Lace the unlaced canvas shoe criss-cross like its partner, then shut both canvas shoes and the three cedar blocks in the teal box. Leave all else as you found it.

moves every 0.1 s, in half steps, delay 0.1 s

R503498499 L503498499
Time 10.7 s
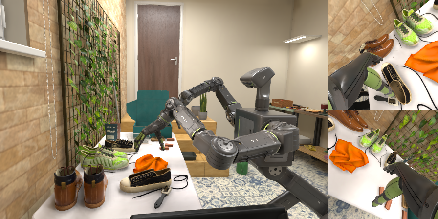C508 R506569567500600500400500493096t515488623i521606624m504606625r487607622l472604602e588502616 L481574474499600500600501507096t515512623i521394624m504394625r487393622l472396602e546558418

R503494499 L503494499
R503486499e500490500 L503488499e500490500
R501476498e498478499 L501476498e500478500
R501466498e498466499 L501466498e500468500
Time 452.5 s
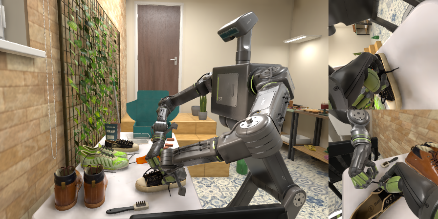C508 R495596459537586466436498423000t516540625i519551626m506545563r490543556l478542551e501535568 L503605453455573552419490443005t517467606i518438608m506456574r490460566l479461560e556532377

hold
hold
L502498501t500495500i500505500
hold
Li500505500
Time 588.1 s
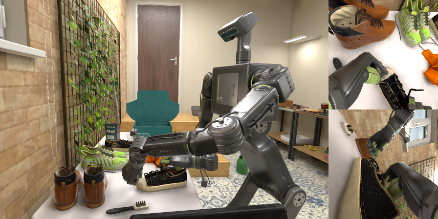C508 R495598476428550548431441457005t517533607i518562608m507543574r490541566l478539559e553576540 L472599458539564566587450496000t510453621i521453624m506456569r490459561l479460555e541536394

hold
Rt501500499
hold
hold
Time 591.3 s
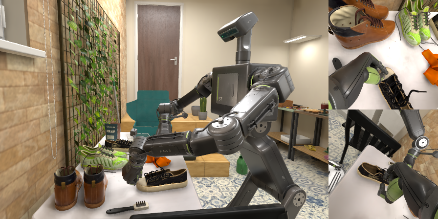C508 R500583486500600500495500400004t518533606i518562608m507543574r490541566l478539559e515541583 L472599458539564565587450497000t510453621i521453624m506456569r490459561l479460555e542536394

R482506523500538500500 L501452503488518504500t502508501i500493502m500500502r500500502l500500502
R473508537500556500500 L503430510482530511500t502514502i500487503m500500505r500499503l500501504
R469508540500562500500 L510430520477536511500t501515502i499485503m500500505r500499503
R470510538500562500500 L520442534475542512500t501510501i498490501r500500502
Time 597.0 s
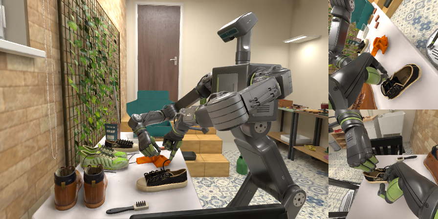C508 R493586485570571497492505400004t518533606i518562608m507543574r490541566l478539559e509546567 L507584475469594489510492401000t515462625i517450625m506455563r490457556l478458551e539517385

R519504458496490488500 L515500499499516510500
R519504458496490488500
R519504458496490486500
R515504467497492490500
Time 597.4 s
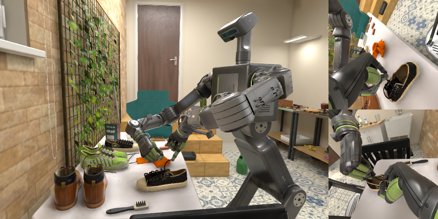C508 R497587476577564501500501400004t518533606i518562608m507543574r490541566l478539559e507549556 L509585474461592493500492400000t515462625i517450625m506455563r490457556l478458551e541517383

R508500484498496495500
hold
hold
hold
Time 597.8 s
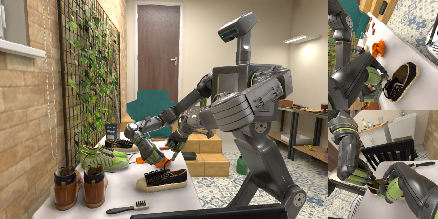C508 R498587472580561502503500400004t518533606i518562608m507543574r490541566l478539559e506550550 L509585474462592493500492400000t515462625i517450625m506455563r490457556l478458551e541517383

hold
hold
R501500503
hold
Lt505482493i502510496
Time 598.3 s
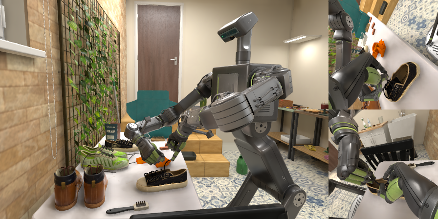C508 R498588473579561502503500400004t518533606i518562608m507543574r490541566l478539559e507550550 L509585474462592493500492400000t515462625i517450625m506455563r490457556l478458551e541517383

hold
hold
R508506503
R514512503
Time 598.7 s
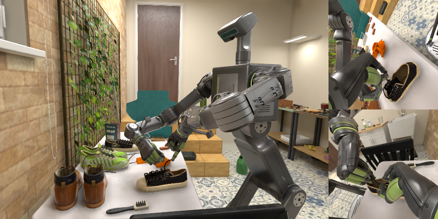C508 R498588473579561502503500400004t518533606i518562608m507543574r490541566l478539559e507550550 L509585474462592493500492400000t516462625i518449625m506455563r490457556l478458551e541517383

R518516504
R518514504
R512508502
hold
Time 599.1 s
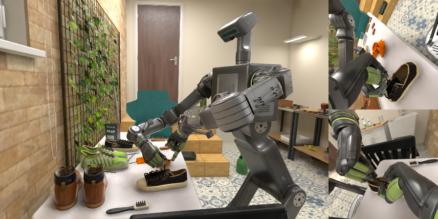C508 R501591474579561502503500400004t518533606i518562608m507543574r490541566l478539559e508552552 L509585474462592493500492400000t516462625i518449625m506455563r490457556l478458551e541517383

hold
Rt499504500i500495500
hold
Ri500495500
Ri501495500
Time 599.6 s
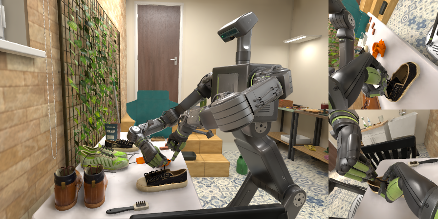C508 R501591474579561502503500400000t517536606i518558608m507543574r490541566l478539559e509552552 L509585474462592493500492400000t516462625i518449625m506455563r490457556l478458551e541517383

Rt500501500i500495500
Rt500497501i500495500
Ri500495499
Ri501495499
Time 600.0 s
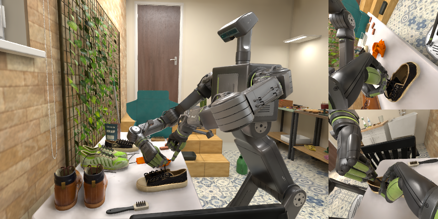C508 R501591474579561502503500400000t517536606i519552608m507543574r490541566l478539559e509552552 L509585474462592493500492400000t516462625i518449625m506455563r490457556l478458551e541517383

Rt500501499i500499499
Rt501506498i501497498m500500499r500500499l501500499
Rt501510496i501494496m500500497r500500497l501500497
Rt501511495i501492495
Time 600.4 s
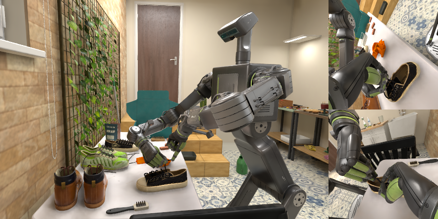C508 R501591474579561502503500400000t517536606i520550607m507543573r490541566l479539559e509552552 L509585474462592493500492400000t516462625i518449625m506455563r490457556l478458551e541517383

Rm500500497r500500497
Ri500491494m500500497r500500497l501500498
Rt501510494m500500497l501501498 Lt502491497i500505498
Rm500500497r500500497l500501498 Lt500501500i500499500
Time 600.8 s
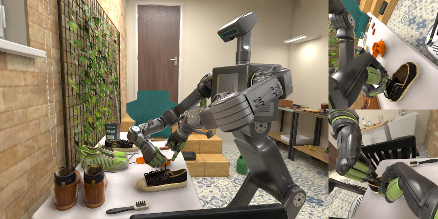C508 R501591474579561502503500400000t518537607i520550608m507544569r490540562l479539556e509552552 L509585474462592493500492400000t516462625i518449625m506455563r490457556l478458551e541517383

Rm500500497l500500498 Lt500502500i500498501
Rm500500497r500501497l500500498 Lt500503500i500495502
Rm500500497l500501498 Lt500508499i498486501m500501503r500501502l500501501
Rr500501497l500501498 Lt500508499i498487499m500501506r500500504l501502504
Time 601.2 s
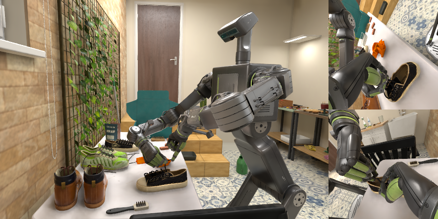C508 R501591474579561502503500400000t517537607i519550608m507544565r490541559l479540553e509552552 L509585474462592493500492400000t515465625i517447626m506455563r490457556l478458551e541517383

Rm500501498r500501498 Lt500503500i499493499r500501504l500501503
Rl500501499 Lt500498500i499499499m500503505r500503504l501502505
Rm500501499r500501499 L508490501m500502504r500502504l500500503
Rr500501499 L517474499m500501504r500502504l500500503e500480494
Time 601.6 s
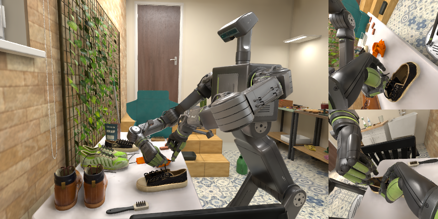C508 R501591474579561502503500400000t517537607i519550608m507545563r490542557l478542551e509552552 L509585474462592493500492400007t515470624i516438625m507458570r490460561l478460556e541517383

R500496500501502511500 L519466494505490498500i500501500r500500502l500500502
R496496501500504530500 L513476486511472491500r500500502
R490496503500506544500 L506488477517456487500m500499501
R488496504498508548500 L501496471520444484500m500499501r500500502l501500501
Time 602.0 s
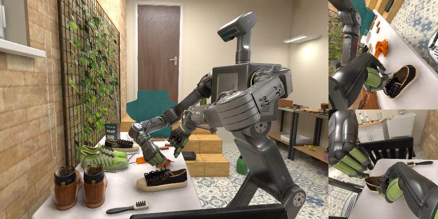C508 R500592474570571501501501400000t517537607i519550608m507545563r490543556l478542551e509551555 L512579472467594493513497401005t515468624i516438625m507458573r490460565l478460558e544516380

R490498503499508546500 L498502468521440482500m500499501
R490498503499508546500 L495504466524438481500m500499501l501501501
R490498503499508546500e505488540 L494504468524438481500
R490500503499508546500 L496504469523438482500
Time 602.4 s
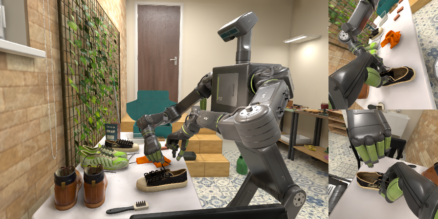C508 R496592474541591498495500400000t517537607i519550608m507545563r490543556l478542551e510549564 L511580466483599498556508417006t515468624i516439625m507457574r490460566l479461559e555525374

R489500502499508546500 L494504473523438482500
R490500503499508546500 L493508477523438482500
R490500503498508548500 L489512482521438482500
R490502503498508548500 L486514487521438482500e513532513
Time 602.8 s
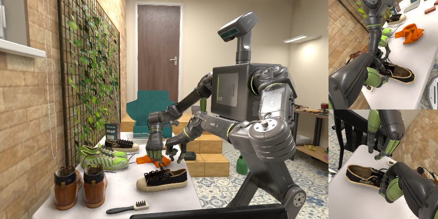C508 R492593475507600496489497401000t517537607i519550608m507545563r490543556l478542551e512548571 L510582460496599510588508453006t515468624i516439625m507456574r490460566l479461560e563533373

R491500501499506535500 L484516492523438482500e507532517
R496498501499504516500 L484516497523438482500
L484518497524438481500
L484518497524438481500
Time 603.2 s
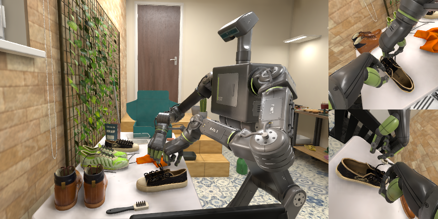C508 R489593475486599496486494401000t517537607i519550608m507545563r490543556l478542551e516550574 L506585459502596527600499498006t515468624i516439625m507456574r490460566l479461560e566540376

L484518497523438482500
L485518499521438482500
L490514499517452487500
L496504499508476494500
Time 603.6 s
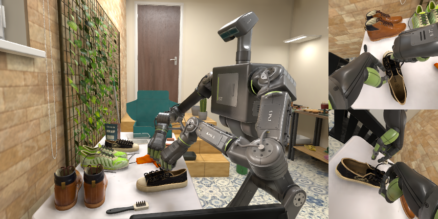C508 R489593475486599496486494401000t517537607i519550608m507545563r490543556l478542551e516550574 L502589459499590543590481540006t515468624i516439625m507456574r490460566l479461560e567549383

hold
L502498501
hold
R504496499
R506494500
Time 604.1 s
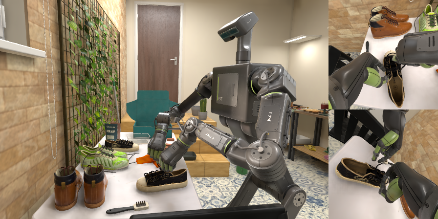C508 R489593475486599496486494401000t517537607i519550608m507545563r490543556l478542551e516550574 L502590459498589545587479545006t515468624i516439625m507456574r490460566l479461560e567551385

R511494499
R511496499
R509498499
hold
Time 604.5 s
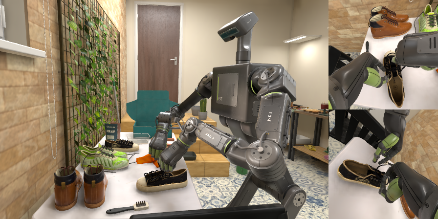C508 R491593475486599496486494401000t517537607i519550608m507545563r490543556l478542551e516550574 L502589459498589545587480545006t515468624i516439625m507456574r490460566l479461560e567551385

hold
hold
hold
hold
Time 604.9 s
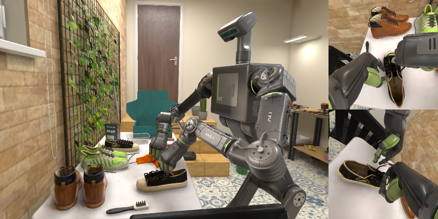C508 R491593475486599496486494401000t517537607i519550608m507545563r490543556l478542551e517550574 L502589459498589545587480545006t515468624i516439625m507456574r490460566l479461560e567551385

R503498499
R505500498
R505502498
R505502498
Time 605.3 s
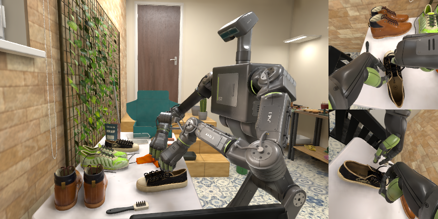C508 R492593474486599496486494401000t517537607i519550608m507545563r490543556l478542551e517551574 L502589459498589545587480545006t515468624i516439625m507456574r490460566l479461560e567551385

R504502499
R504504499
R504504499
R507504498498500499500
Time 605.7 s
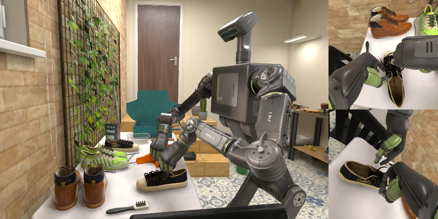C508 R492594474486599496486494401000t517537607i519550608m507545563r490543556l478542551e517551573 L502589459498589545587480545006t515468624i516439625m507456574r490460566l479461560e567551385

R504506501490504492500
R501508503481510483500
R501510504476514477500
R502510505474514476500
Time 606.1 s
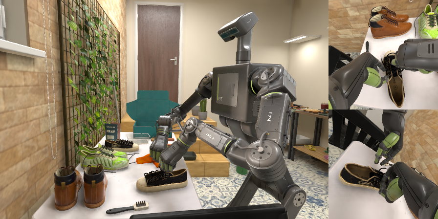C508 R493596474494599487481486403000t517537607i519550608m507545563r490543556l478542551e519552575 L502589459498589545587480545006t515468624i516439625m507456574r490460566l479461560e567551385

R502510505474514476500
R504510501474514476500
R507510498476514477500
R508510496476514477500
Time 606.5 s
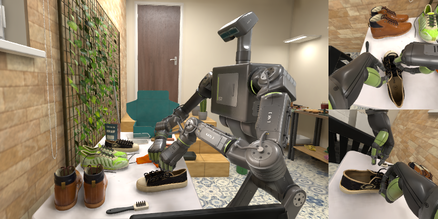C508 R494598474509594468467472410000t517537607i519550608m507545563r490543556l478542551e524552580 L502589459498589545587480545006t515468624i516439625m507456574r490460566l479461560e567551385

R508508496474514478500
R508508496475512479500
R507506498486508487500
hold
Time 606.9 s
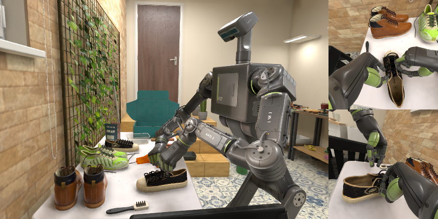C508 R495600472519585451454463419000t517537607i519550608m507545563r490543556l478542551e528553582 L502589459498589545587480545006t515468624i516439625m507456574r490460566l479461560e567551385

hold
hold
hold
hold
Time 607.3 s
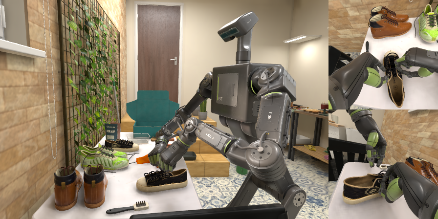C508 R496600472519584450453463420000t517537607i519550608m507545563r490543556l478542551e528554582 L502590459498589545587480545006t515468624i516439625m507456574r490460566l479461560e567551385

R504498499
hold
R503498499
hold
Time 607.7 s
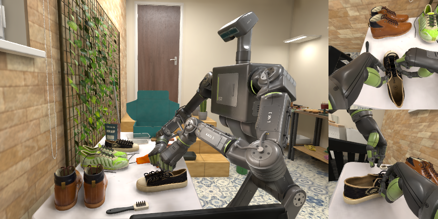C508 R496600472519584450453463420000t517537607i519550608m507545563r490543556l478542551e528554582 L502589459498589545587480545006t515468624i516439625m507456574r490460566l479461560e567551385

hold
hold
hold
hold
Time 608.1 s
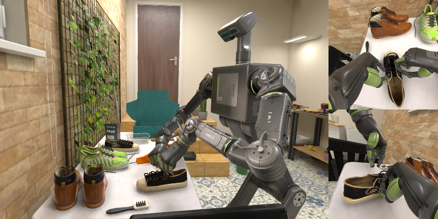C508 R496600472519584450453463420000t517537607i519550608m507545563r490543556l478542551e528554582 L502589459498589545587480545006t515468624i516439625m507456574r490460566l479461560e567551385

L512504515488498511500e493510515
L522510529476498521500
L526512536472498526500
L522512535474496527500
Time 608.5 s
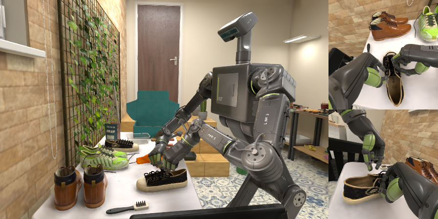C508 R496600472519584450453463420000t517537607i519550608m507545563r490543556l478542551e528554582 L504591463488593535588493547006t515468624i516439625m507456574r490460566l479461560e566553388

L517516531478496522500
L511520523484498516500
L506522515490500509500
L498524506
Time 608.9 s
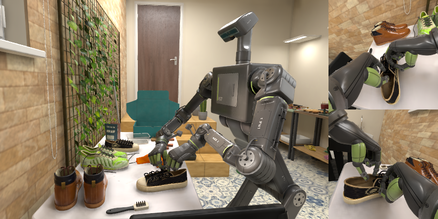C508 R496600472519584450453463420000t517537607i519550608m507545563r490543556l478542551e528554582 L507595468474594521586513549006t515468624i516439625m507456574r490460566l479461560e566560397

L491518501
L486510497e490494499
L483506494i499496501
L485504495i499496501
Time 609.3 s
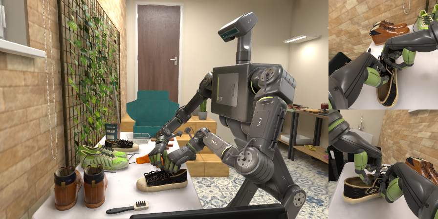C508 R496600472519584450453463420000t517537607i519550608m507545563r490543556l478542551e528554582 L504598469473594520586514548005t515468624i516441625m507456574r490460566l479461560e566561399

L487502495
L491498497i499496501
L494498498i499496501
Li499496501
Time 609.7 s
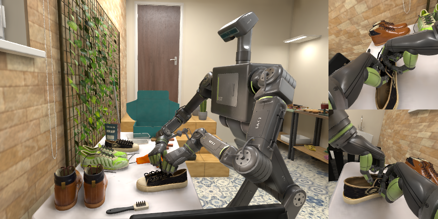C508 R496600472519584450453463420000t517537607i519550608m507545563r490543556l478542551e528554582 L502599469473594520586514548006t515468624i515439625m507456574r490460566l479461560e564560399

hold
hold
hold
hold
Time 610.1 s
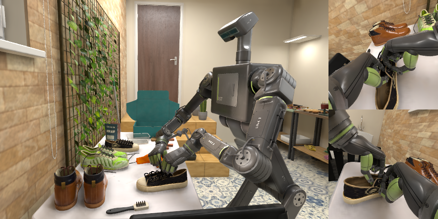C508 R496600472519584450453463420000t517537607i519550608m507545563r490543556l478542551e528554582 L501599469473594520586514548006t515468624i515438626m507456574r490460566l479461560e564560399

L502498501t500495500i501505500
L504498501
Li501506500
Lt500496500i501506500
Lt499496500i500506500
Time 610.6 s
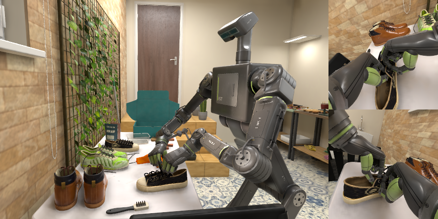C508 R496600472519584450453463420000t517537607i519550608m507545563r490543556l478542551e528554582 L502599469473594520586514548000t516464624i516443626m507456574r490460566l479461560e564560399

Lt500496500i501506499
Lt500499500i501504499
Lt501489496i502513495m500500499r500499498l500500499
Lt502478492i504521491m500500497r500500497l500500497
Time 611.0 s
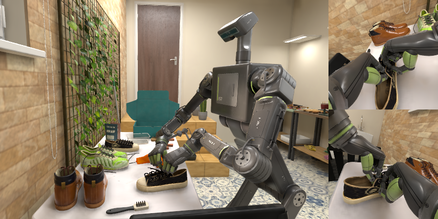C508 R496600472519584450453463420000t517537607i519550608m507545563r490543556l478542551e528554582 L502599469473594520586514548000t515463625i517448626m507456574r490460566l479461560e564560399

Lt503474488i505525487
Lm500500497r500500497l501500497
Lt505476489i505524487m500500497r500500497l501499497
Lt506476490m500500497r500500497
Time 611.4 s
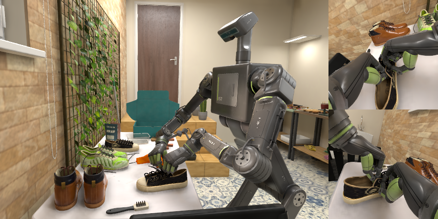C508 R496600472519584450453463420000t517537607i519550608m507545563r490543556l478542551e528554582 L502599469473594520586514548000t512458623i517453624m507456571r490460563l479461557e564560399

Lm500500497r500500497l500500498
Lm500500497r500499497l500500498
Lt507476489m500500497l500500498
Lm500500497r500499498l500499498
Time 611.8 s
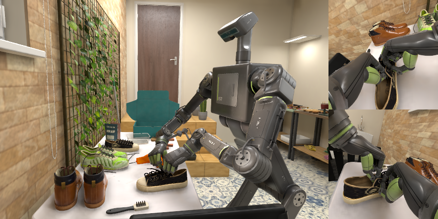C508 R496600472519584450453463420000t517537607i519550608m507545563r490543556l478542551e528554582 L502599469473594520586514548000t510458624i517452624m507456567r490460559l479460554e564560399

Lm500500497r500499498
Lm500499498l500499499
Lt508478490i505522488
L504498499t507488495i502512494m500500502r500500502l500500501
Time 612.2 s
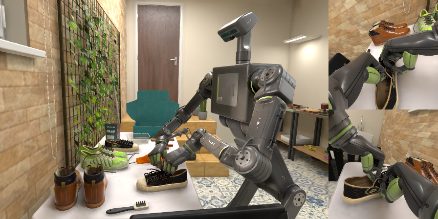C508 R496600472519584450453463420000t517537607i519550608m507545563r490543556l478542551e528554582 L502599469473594520586514548000t510457623i517452624m507456564r490459557l478459552e564560399

L507498498t505505500i499493500m500500506r500501506l500501503
L509498499t504516501i497481501m500501510r500501505l501502507
L507498498t503516501i495479500m500501508
L505498498i497485501r500500502
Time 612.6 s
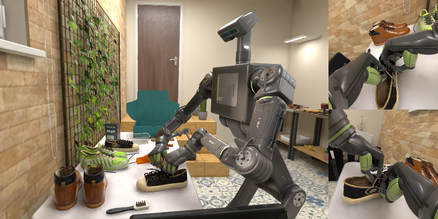C508 R496600472519584450453463420000t517537607i519550608m507545563r490543556l478542551e528554582 L502599469473594520586514548000t514462623i518446625m507456569r491460561l478460555e565560399

Lr500500502l500500502
Li499495500
Li499496500r500500502
hold
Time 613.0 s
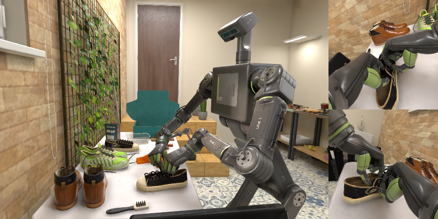C508 R496600472519584450453463420000t517537607i519550608m507545563r490543556l478542551e528554582 L503599469473594520586514548014t515474624i515433625m507457574r491460564l479461559e565560399

Li499496501r500500502
hold
hold
hold
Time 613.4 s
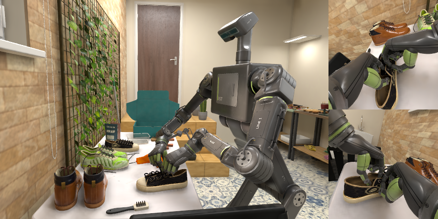C508 R496600472519584450453463420000t517537607i519550608m507545563r490543556l478542551e528554582 L503599469473594520586514548016t515474624i515431625m507457574r491460566l479461559e565560399

L498500499504500493500t500496500i500503500
L496502499506500487500i500504500
L494504500509502486500t500496500i500505500
L494506500510502484500t500496500i500504500
